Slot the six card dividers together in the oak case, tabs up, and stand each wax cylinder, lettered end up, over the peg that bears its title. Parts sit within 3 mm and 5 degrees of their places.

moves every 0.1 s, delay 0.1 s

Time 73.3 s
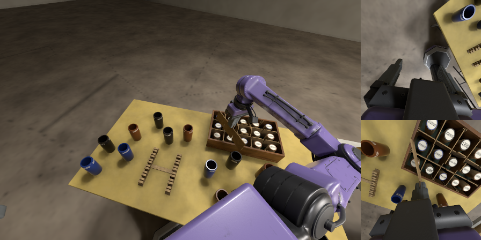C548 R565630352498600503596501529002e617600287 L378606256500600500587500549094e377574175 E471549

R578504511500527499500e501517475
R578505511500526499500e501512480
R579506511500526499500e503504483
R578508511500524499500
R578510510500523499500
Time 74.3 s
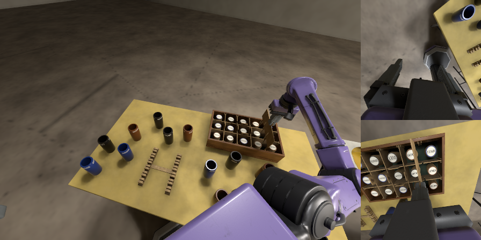C548 R616637360500600503597501474002e616608278 L378606256500600500587500549094e377574175 E471549

hold
hold
hold
R500500500
hold
hold
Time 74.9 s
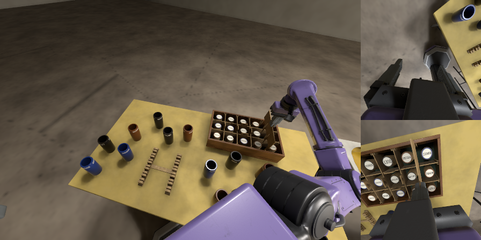C548 R617638360501600503596500473002e616608278 L378606256500600500587500549094e377574175 E471549

hold
R499505500
R499510500
R499513500501499501500
R500512500
R500510499
R500508498500500500500
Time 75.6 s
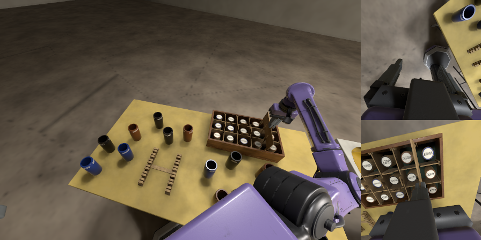C548 R617642360500600504596501473002e615611277 L378606256500600500587500549094e377574175 E471549

R499508498
R499509499
R500512500498500500500e497504503
R501514502496500501500e497503506
R500519502
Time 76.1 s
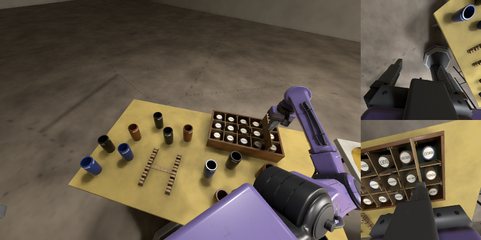C548 R617646360500600503596501473002e614612277 L378606256500600500587500549094e377574175 E471549

R500525501
R500529500
R500530500
R500527500e498505497
R500522500e500501497
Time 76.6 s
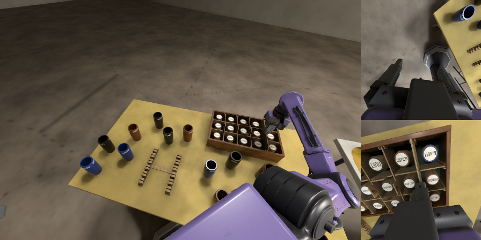C548 R617656360500600500596500473002e612615277 L378606256500600500587500549094e377574175 E471549

R500515500
hold
hold
hold
hold
R499500500500500500540
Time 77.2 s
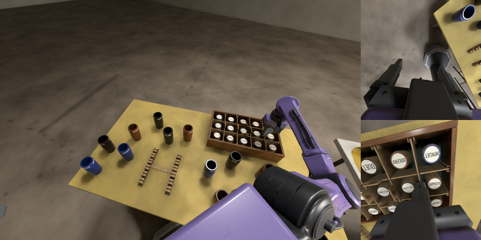C548 R617660360500600500596500473002e613615277 L378606256500600500587500549094e377574175 E471549

R499500500500500500540
R500500500500500500540
R500500500500500500537
hold
hold
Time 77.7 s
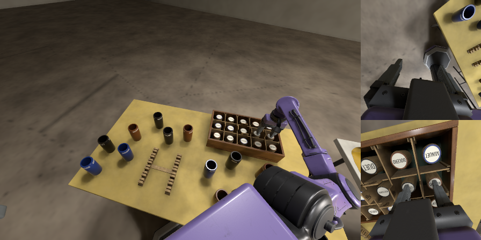C548 R617660360500600500596500473072e613615277 L378606256500600500587500549094e377574175 E471549

R500498500
R500487500
R498475500
R485465501501500500500e507486502
R468461502502500500500e507485503
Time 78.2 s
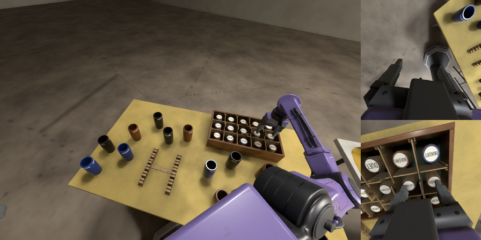C548 R616655360500600500596500473072e614612277 L378606256500600500587500549094e377574175 E471549

R450467503503500499500e506487504
R437476503504500499500e505488507
R429486504504500499500e503490510
R425492504505500499500e501490515
R423495504505500499500e501486520
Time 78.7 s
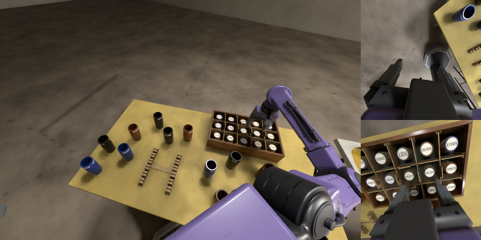C548 R594645362502600506596500473072e616608280 L378606256500600500587500549094e377574175 E471549

R422497504506500499500e500482525
R422498504506500499500e499477531
R422498504506500499500e497470537
R422498504506500499500
R422498504507500499500
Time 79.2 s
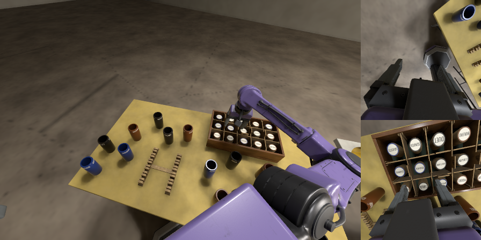C548 R565644364504599513596499473072e615598292 L378606256500600500587500549094e377574175 E471549

R424498504507500499500
R426498505507500499500e462398561
R426499505506500500500e446401558
R424501504506500500500e432420553
R421504504505499500500e425441548
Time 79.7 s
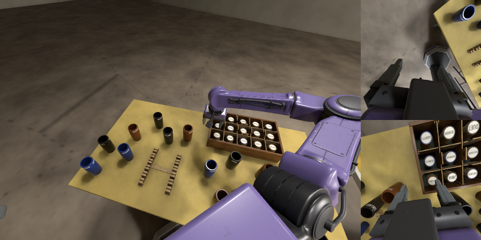C548 R537643366508597521596499472072e601563315 L378606256500600500587500549094e377574175 E471549

R423506503505499500500e423460541
R433510502504499501500
R447513501
R466511500
hold
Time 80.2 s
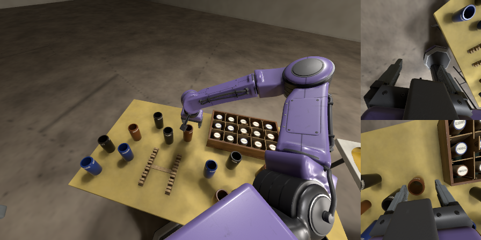C548 R514647366508596526596499473072e577552327 L378606256500600500587500549094e377574175 E471549

hold
hold
R499500501
hold
hold
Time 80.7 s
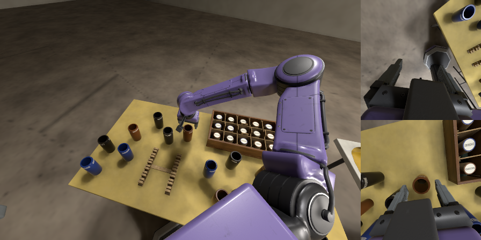C548 R511648367507596526596500473072e575552328 L378606256500600500587500549094e377574175 E471549

hold
hold
R500507500501500500500
R500514500
R500519500
R500521500
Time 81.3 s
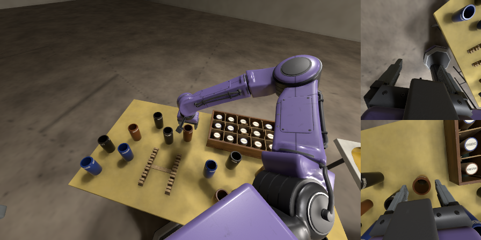C548 R511651367507596527596500473072e574553328 L378606256500600500587500549094e377574175 E471549

R500519501
R500517500e495509505
R500512500e497507503
Re499505502
hold
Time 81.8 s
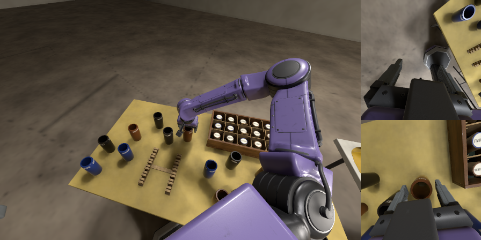C548 R511657367507596527596500473072e572555330 L378606256500600500587500548094e377574175 E471549

hold
hold
R500500500500500500477
hold
hold
hold
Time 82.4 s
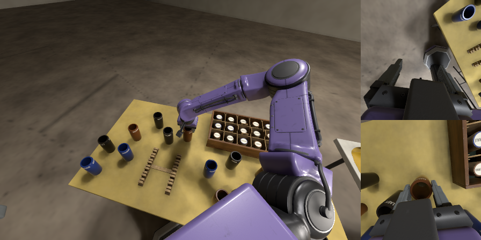C548 R511657367507596527596500473054e572556330 L378606256500600500587500549094e377574175 E471549

R500498500500500500492
R500487500
R502474500
R509457498500502500504e521484486
R520445495500504499500e533483480
R535444492500507499500e547488473
R549449489500508499500e558498467
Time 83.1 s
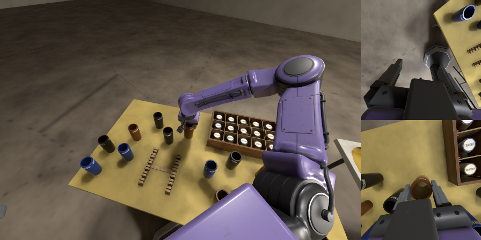C548 R515644366508596527596501471054e581550324 L378606256500600500587500549094e377574175 E471549

R561461486500509499500e567514461
R567472484499509499500e573541458
R566483483499509499500e570571457
R561491483499509500500e559601458
R559496484499508500500e542616453
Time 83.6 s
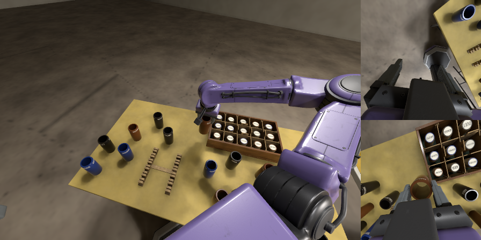C548 R537631361511596526592501460054e608568309 L378606256500600500587500549094e377574175 E471549

R563498484500509499500e526612447
R571499484500510498500
R577500483500512498500
R580500482500513498500
R581500481499513498500e504537439
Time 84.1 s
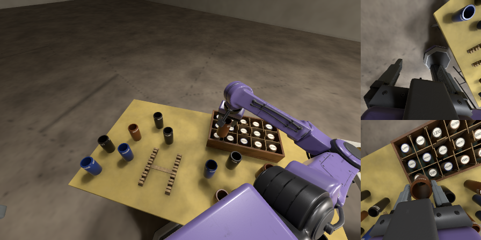C548 R559630356512596525588502452054e615600292 L378606256500600500587500549094e377574175 E471549

R580500481499512498500e505522441
R579500481499511498500e506508445
R579500481500511498500e506501446
R579501481500511498500e505497450
R578502481500510499500e502496454
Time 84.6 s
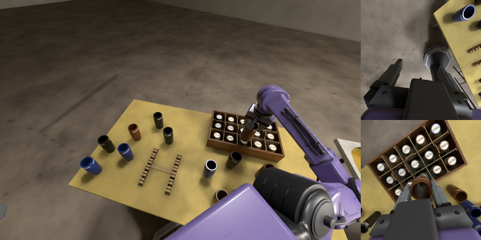C548 R591630349516596522579501438054e617610266 L378606256500600500587500549094e377574175 E471549

R578504481500509499500e499498459
R571507483500508499500e495503467
R559511485499507499500e494506475
R542511489e495505483
R525509493500503499500e497503490
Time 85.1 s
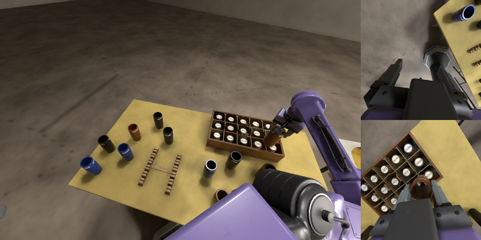C548 R617632343519596520572501430054e615611254 L378606256500600500587500549094e377574175 E471549

hold
hold
hold
hold
hold
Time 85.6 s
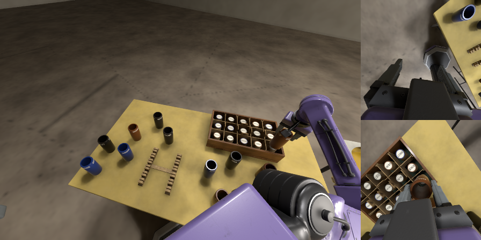C548 R621634341520596520570500429054e615611252 L378606256500600500587500549094e377574175 E471549

hold
R501510500e500498496
R501521499499500500500e500496492
R501532499e502491488
R501538499e503488487
R500539499e504487487
R500537499e504487490
